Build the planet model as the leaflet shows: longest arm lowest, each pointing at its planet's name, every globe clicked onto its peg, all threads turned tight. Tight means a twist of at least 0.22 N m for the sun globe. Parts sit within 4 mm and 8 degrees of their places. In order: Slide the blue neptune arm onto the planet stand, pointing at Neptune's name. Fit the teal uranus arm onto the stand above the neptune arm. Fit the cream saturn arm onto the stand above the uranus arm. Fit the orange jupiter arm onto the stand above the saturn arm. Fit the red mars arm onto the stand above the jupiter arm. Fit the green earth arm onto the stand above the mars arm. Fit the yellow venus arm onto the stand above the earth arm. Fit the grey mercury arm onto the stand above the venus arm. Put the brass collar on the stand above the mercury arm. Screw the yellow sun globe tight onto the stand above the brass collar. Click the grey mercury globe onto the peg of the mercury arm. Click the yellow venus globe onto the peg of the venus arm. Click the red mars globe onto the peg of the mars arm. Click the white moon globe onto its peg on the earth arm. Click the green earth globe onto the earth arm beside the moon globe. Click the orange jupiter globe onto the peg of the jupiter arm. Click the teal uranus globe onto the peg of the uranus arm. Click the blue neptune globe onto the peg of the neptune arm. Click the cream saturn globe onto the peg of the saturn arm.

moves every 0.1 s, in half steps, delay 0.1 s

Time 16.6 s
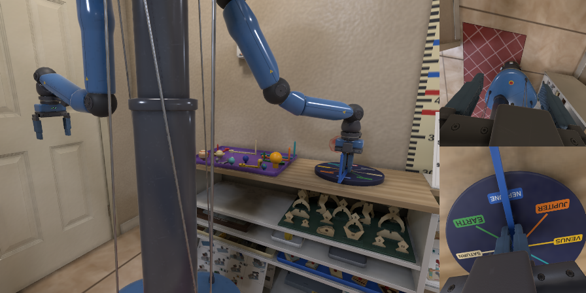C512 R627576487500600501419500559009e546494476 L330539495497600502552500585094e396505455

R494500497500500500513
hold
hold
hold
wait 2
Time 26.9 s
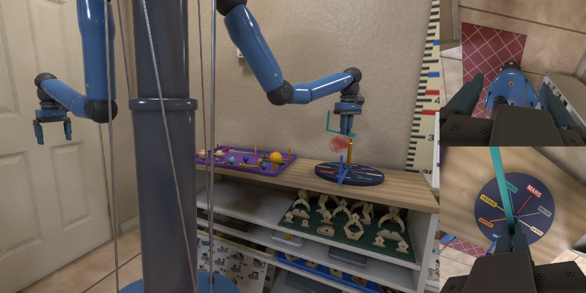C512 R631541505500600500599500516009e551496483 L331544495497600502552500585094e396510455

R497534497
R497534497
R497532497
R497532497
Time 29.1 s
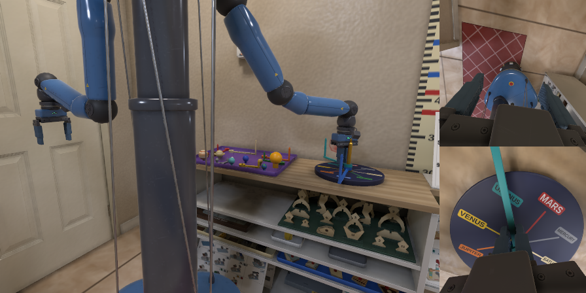C512 R631573505500600500599500516020e552495483 L331544495497600502552500585094e396510455

hold
R496482496
R497464497
R497442497
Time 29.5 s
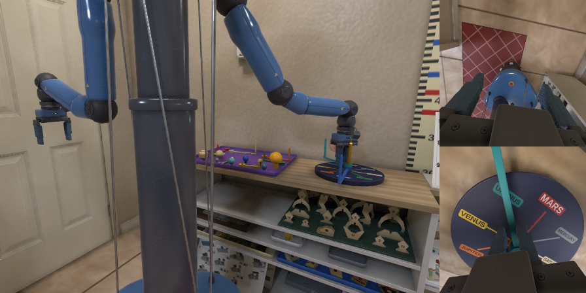C512 R631571505500600500599500516022e551496483 L331544495497600502552500585094e396510455

R493422502500504500500
R475434515500514500500
R455460532500524500500
R430484552500538500500
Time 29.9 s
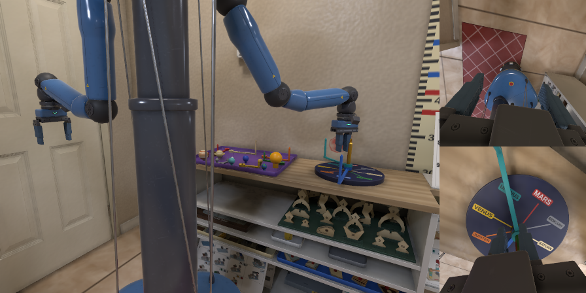C512 R629558507500600501599500511022e548498483 L331544495497600502552500585094e396510455

R411496570500552500500
R400500578499558501500
R397500581501560501500
R396502580501560501500
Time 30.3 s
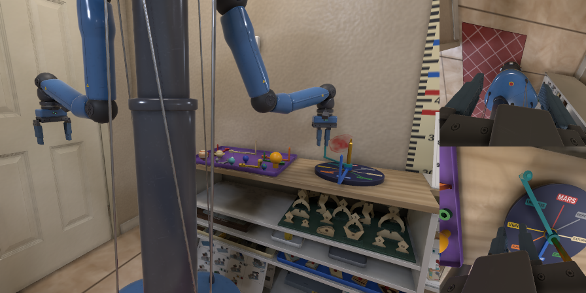C512 R609555524500600500595499470022e532504486 L331544495497600502552500585094e396510455

R396502580501558501500
R396502583501558501500
R396502583501560501500
R396502583501560501500
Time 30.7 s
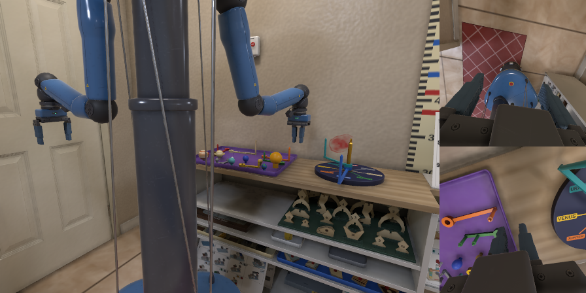C512 R589555540500600500577500436022e524507488 L331544495497600502552500585094e396510455

R396502580501560501500
R394500581501560501500
R396500583501560501500
R396500583501560501500
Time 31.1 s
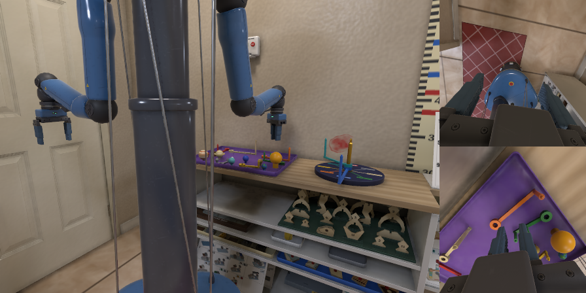C512 R564555561500600500535500406022e516507493 L331544495497600502552500585094e396510455

R396500583501558501500
R397506581501558501500
R397512581501558501500
R402532576501556501500
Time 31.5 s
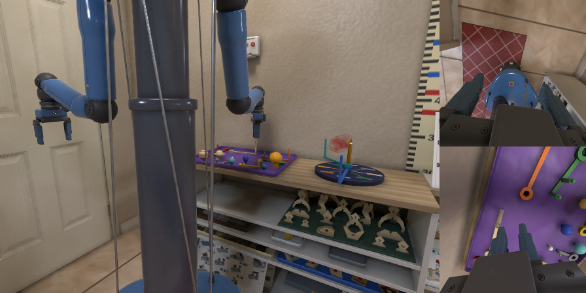C512 R545556577500600500496500400022e514505499 L331544495497600502552500585094e396510455

R411556567500550500500
R434556548500536500500
R460540528503522500500
R479526513503512500500
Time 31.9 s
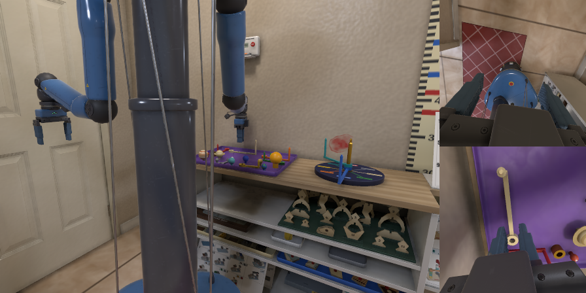C512 R526567592500600499459499409022e509501511 L330544495497600502552500585094e396510455

R486514506503506500500
R493506502501504501500
hold
hold
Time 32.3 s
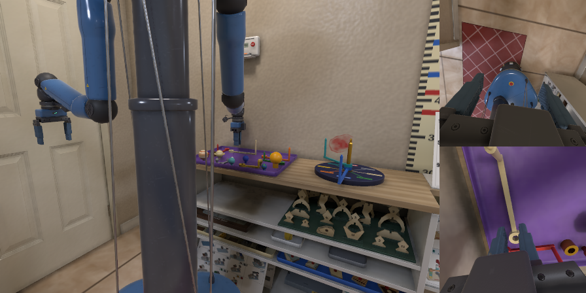C512 R524570594500600500455500411022e509500513 L331544495497600502552500585094e396510455

hold
R499516496
R497532494501498499500
R496542496
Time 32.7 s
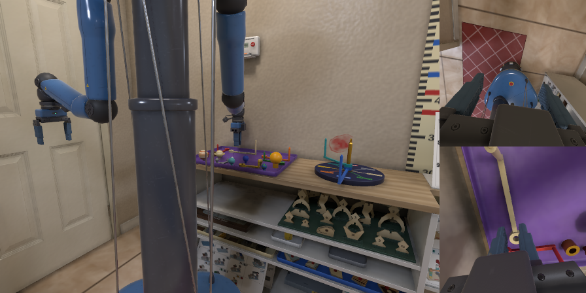C512 R524571594500600500455500411022e509500513 L331544495497600502552500585094e396510455

R497544497
R497530497
R499514496
R499506496
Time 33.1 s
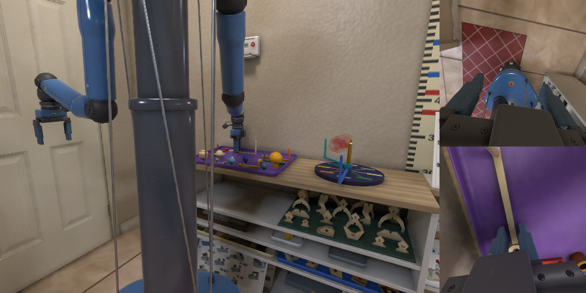C512 R524580594500600500455500411022e509499515 L331544495497600502552500585094e396510455

hold
hold
R497498494500500500478
hold
hold
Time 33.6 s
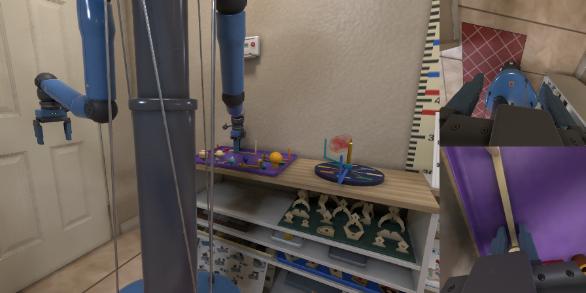C512 R524581594500600500455500411022e509499515 L331544495497600502552500585094e396510455

hold
hold
hold
hold
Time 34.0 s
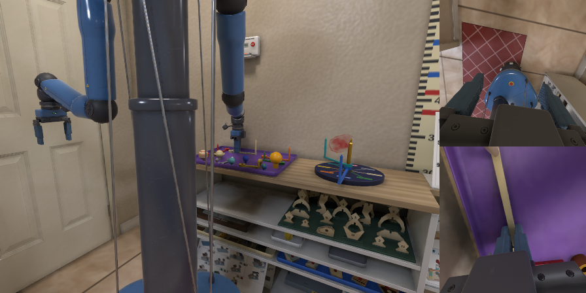C512 R524581594500600500455500411009e509499515 L331544495497600502552500585094e396510455

hold
R499482496
R501462496
R514434483
R529410470500502500500
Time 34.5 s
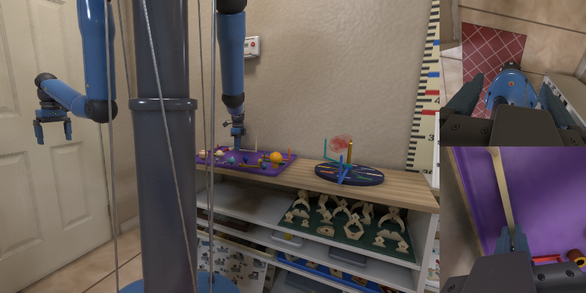C512 R525575594500600500455500411009e509500513 L331544495497600502552500585094e396510455

R547402454
R558404442499502499500
R567410436500504500500
R572418433501504499500
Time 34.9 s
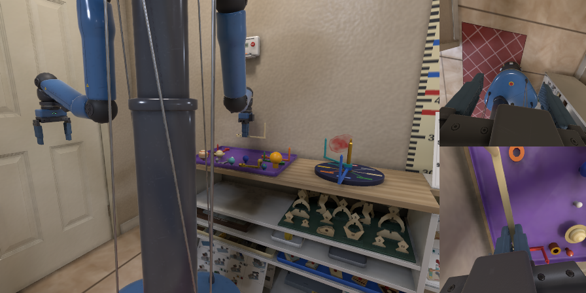C512 R536553583500600501454501411009e511504504 L331544495497600502552500585094e396510455

R579432429504502496500
R586448422506502494500
R592470416504504496500
R594488413504504496500
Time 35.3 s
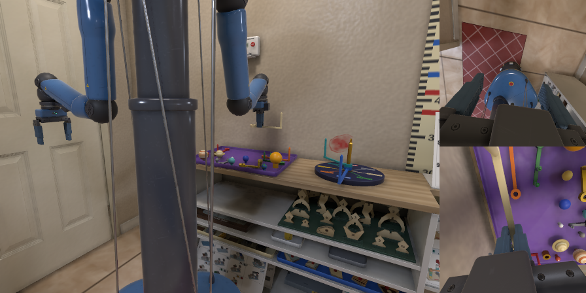C512 R554540568503600506452506413009e514506495 L331544495497600502552500585094e396510455

R597498410501504496500
R597502410499504496500
R596502409497504497500
R596500409497506497500
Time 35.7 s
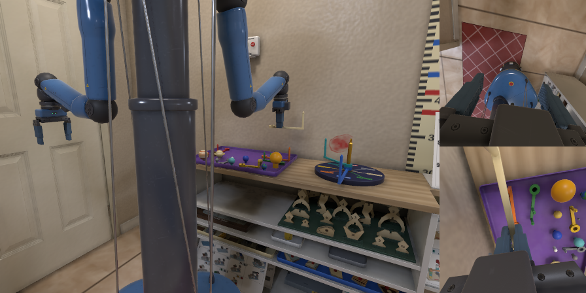C512 R576539549505600506450508414009e518508488 L331544495497600502552500585094e396510455

R599500409496506499500
R599502409494504500500
R597502408494504500500
R596500406496504501500
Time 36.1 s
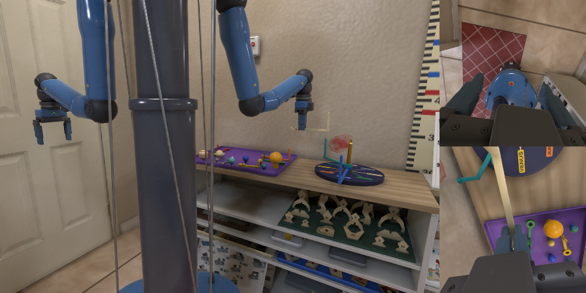C512 R600539527504600503446505416009e528506485 L331544495497600502552500585094e396510455

R594500408496504504500
R596500409494504506500
R597500408496504504500
R596500409499504501500
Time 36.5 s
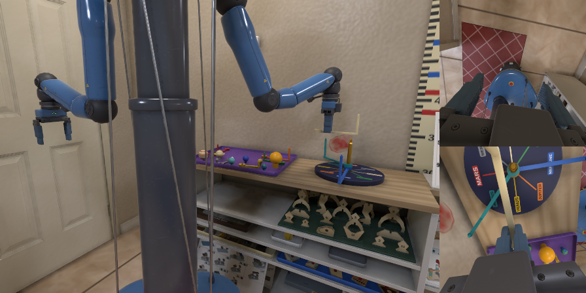C512 R621539507500600500444500417009e543500483 L331544495497600502552500585094e396510455

R592498413500504500500
R582498421
R555498442500502497500
R530498465500502497500
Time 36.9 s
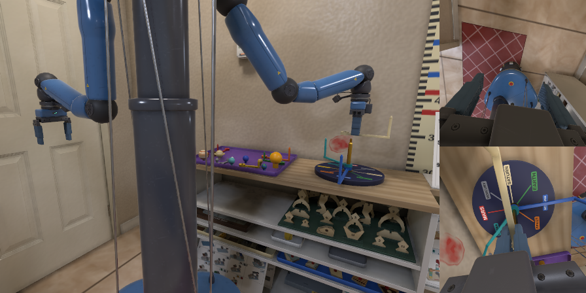C512 R637539493499600500442500418009e555494479 L331544495497600502552500585094e396510455

R514498480499502499500
R505500489
hold
R499500496
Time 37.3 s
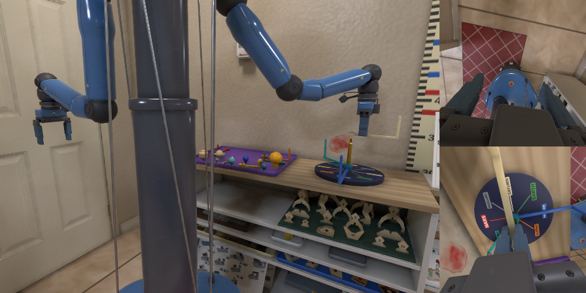C512 R641539489500600500441500419009e558491477 L330544495497600502552500585094e396510455

hold
hold
R497506500
R497514500
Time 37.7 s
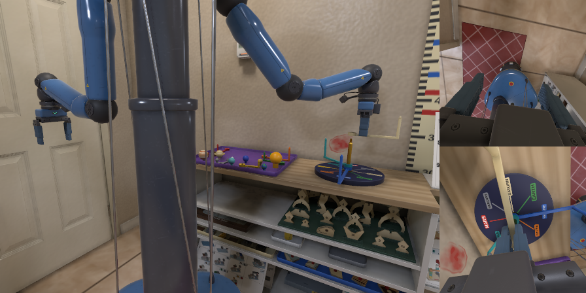C512 R641540489500600500441500419009e558491477 L331544495497600502552500585094e396510455

R496524499501500499500
R497532497
R497534497
R496532496
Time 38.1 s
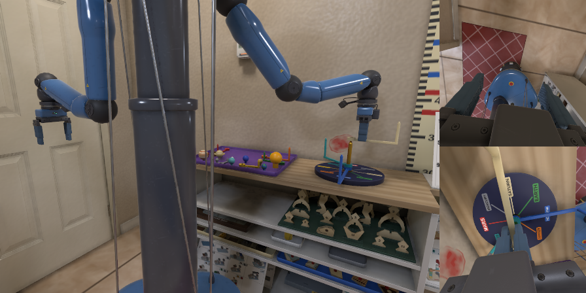C512 R641546490500600500441500419009e558492477 L331544495497600502552500585094e396510455

R496532496
R497536497
R496554499
R494572497
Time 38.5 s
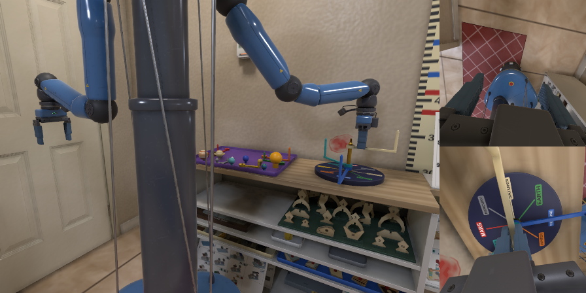C512 R641556490500600500441500419009e558492477 L330544495497600502552500585094e396510455

R496566496
R494546497
R494526497
R494514497
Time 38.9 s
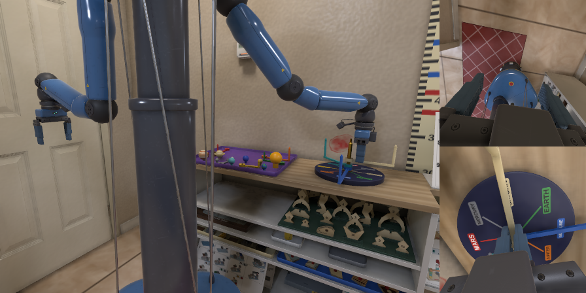C512 R641567490500600500441500419009e559491478 L331544495497600502552500585094e396510455

R494510497
R494508497
R494504497
hold
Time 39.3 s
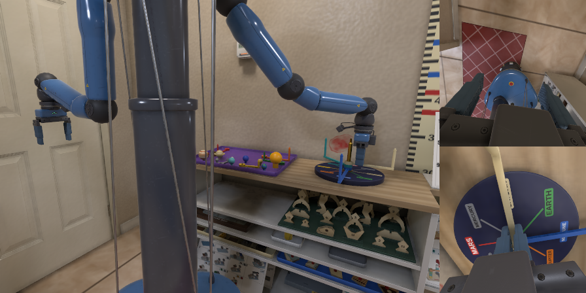C512 R641570490500600500442500419009e560490478 L331544495497600502552500585094e396510455

hold
R493498496500500500513
hold
hold
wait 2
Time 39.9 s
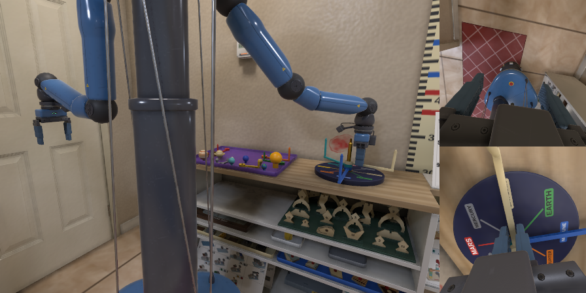C512 R641570490500600500442500419021e560490478 L331544495497600502552500585094e396510455

R494496497
R494494497
R494480497
R494458497
R497424497
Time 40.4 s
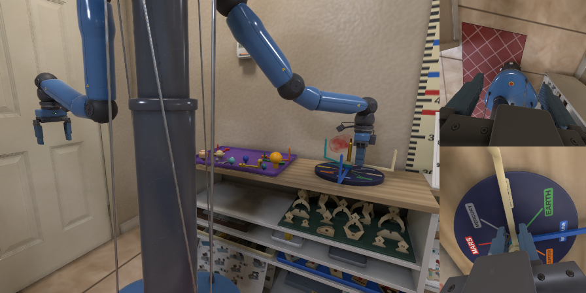C512 R641567490500600500442500419022e559491477 L331544495497600502552500585094e396510455

R497398497
R497390497
R494400497
R487432504
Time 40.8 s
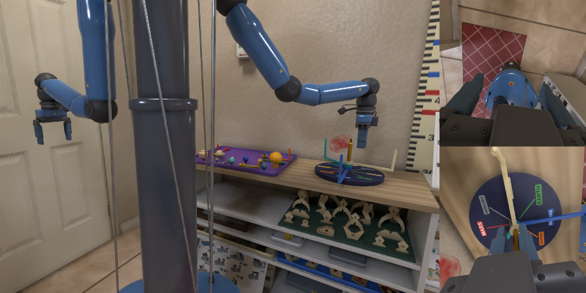C512 R641545490501600500442501419022e557492477 L330544495497600502552500585094e396510455

R478466517
R451488542
R426498565500498500500
R408500581
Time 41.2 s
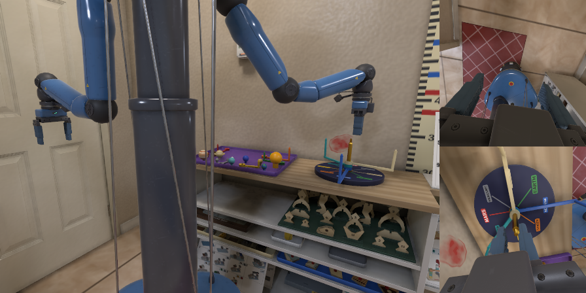C512 R635538495500600500442500419022e554495479 L331544495497600502552500585094e396510455

R400500587501498499500
R400502590503496497500
R403506590504496496500
R403522587503498500500
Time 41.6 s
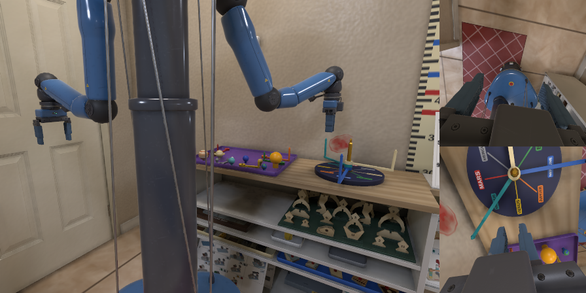C512 R615538514502600500443502418022e538502484 L330544495497600502552500585094e396510455

R403538584500498506500
R407554582497498506500
R410566580499498504500
R411572578
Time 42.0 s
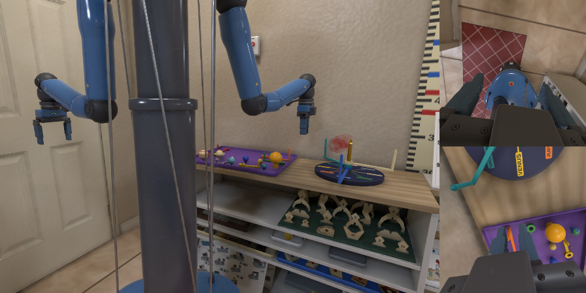C512 R594546534501600500445500417022e526506487 L331544495497600502552500585094e396510455

R414572575503496500500
R415572574
R419566570
R440548551
